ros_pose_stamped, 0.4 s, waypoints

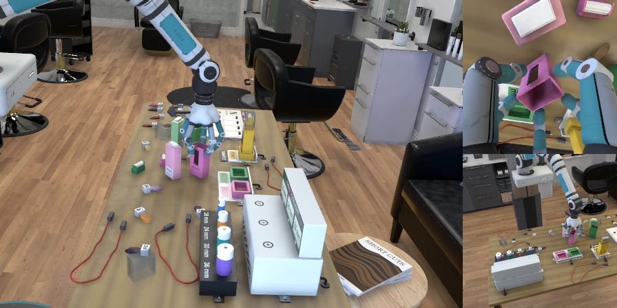R 656 174 100, 0 0 -100, 73 68 0, 66, tips 0 -41 146, 39 -13 147, 24 33 147, -24 33 147, -39 -13 147. Camera 517 -1210 703, 16 90 -41, 99 -13 8
pose: {position: {x: 0.6558, y: 0.1740, z: 0.1002}, orientation: {x: 0.399, y: 0.917, z: -0.001, w: 0.000}}
gripper: {position: 0.0665}
thumb: {thumb_x: 0.0000, thumb_y: -0.0410, thumb_z: 0.1463}
index: {index_x: 0.0395, index_y: -0.0126, index_z: 0.1466}
middle: {middle_x: 0.0244, middle_y: 0.0334, middle_z: 0.1466}
ring: {ring_x: -0.0244, ring_y: 0.0334, ring_z: 0.1466}
little: {little_x: -0.0392, little_y: -0.0126, little_z: 0.1468}

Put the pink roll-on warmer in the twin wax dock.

pose: {position: {x: 0.6558, y: 0.1741, z: 0.1006}, orientation: {x: 0.399, y: 0.917, z: 0.000, w: 0.000}}
gripper: {position: 0.0558}
thumb: {thumb_x: 0.0000, thumb_y: -0.0359, thumb_z: 0.1463}
index: {index_x: 0.0329, index_y: -0.0104, index_z: 0.1466}
middle: {middle_x: 0.0206, middle_y: 0.0284, middle_z: 0.1466}
ring: {ring_x: -0.0206, ring_y: 0.0284, ring_z: 0.1466}
little: {little_x: -0.0327, little_y: -0.0110, little_z: 0.1468}
